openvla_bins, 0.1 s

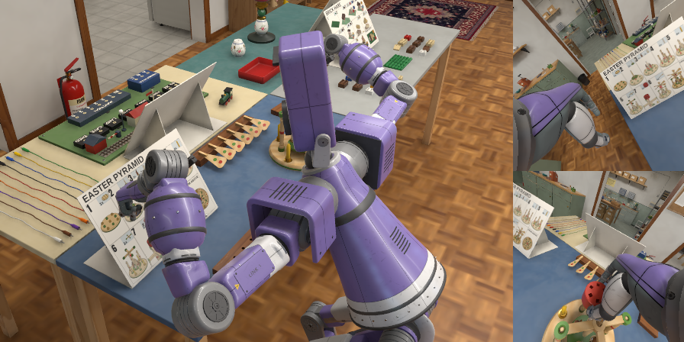R 144 -262 1931, -9 91 41, -95 -20 23, 29, tips 15 16 124, 15 75 125, 6 45 63, -10 43 56. L -263 112 1265, 0 81 58, 87 29 -40, 24, tips 15 -19 124, 15 -75 126, 6 -43 74, -10 -40 66. Base. Camera 1167, 0 -81 -58

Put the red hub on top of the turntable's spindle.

133 127 134 128 129 129 36 128 128 128 128 128 128 128 128 128 128 128 128 128 128 128 128 128 128 64 128 128 128 128 128 128 128 128 128 128 128 128 128 128 128
